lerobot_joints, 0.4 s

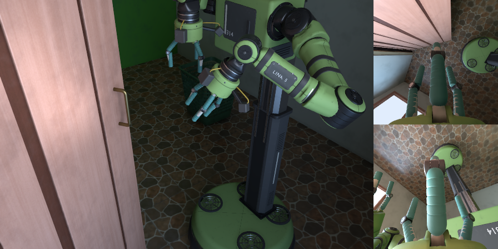R joints 107 11 -84 105 -72 94 -85, 361 36 1210, 0 0 -100, 0 -100 0, 102. L joints 39 59 -25 133 76 -86 13, 440 188 1148, 40 -38 -83, -68 -73 1, 60. Torso joints 862. Camera 922 849 1660, -46 -68 -56, -82 57 -2
{"right_j1.pos": 106.9, "right_j2.pos": 11.0, "right_j3.pos": -84.4, "right_j4.pos": 104.6, "right_j5.pos": -71.8, "right_j6.pos": 94.1, "right_j7.pos": -84.9, "right_grip.pos": 100, "left_j1.pos": 38.7, "left_j2.pos": 59.5, "left_j3.pos": -24.7, "left_j4.pos": 132.8, "left_j5.pos": 76.0, "left_j6.pos": -86.1, "left_j7.pos": 13.0, "left_grip.pos": 59, "t1.pos": 861.6}

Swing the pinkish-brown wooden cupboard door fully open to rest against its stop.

{"right_j1.pos": 107.1, "right_j2.pos": 12.4, "right_j3.pos": -83.8, "right_j4.pos": 108.6, "right_j5.pos": -71.0, "right_j6.pos": 93.8, "right_j7.pos": -82.3, "right_grip.pos": 100, "left_j1.pos": 35.6, "left_j2.pos": 45.9, "left_j3.pos": -29.5, "left_j4.pos": 124.3, "left_j5.pos": 68.2, "left_j6.pos": -70.1, "left_j7.pos": -0.2, "left_grip.pos": 59, "t1.pos": 861.6}
